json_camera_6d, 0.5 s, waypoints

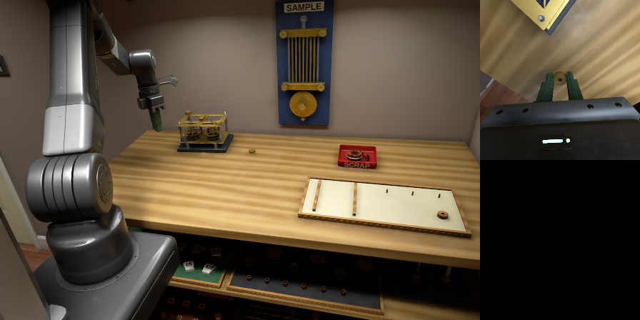R -288 -116 1240, 8 88 47, 56 35 -75, 22. Base. Camera 592, -8 -88 -47
{"arm": {"position": [-0.288, -0.116, 1.240], "rotation": [0.821, -0.329, 0.466, 0.565, 0.349, -0.748], "gripper": 0.022}, "base": [0.000, 0.000, 0.000]}

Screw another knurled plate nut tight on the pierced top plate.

{"arm": {"position": [-0.232, -0.163, 1.281], "rotation": [0.260, -0.473, 0.842, 0.962, 0.052, -0.268], "gripper": 0.000}, "base": [0.000, 0.000, 0.000]}
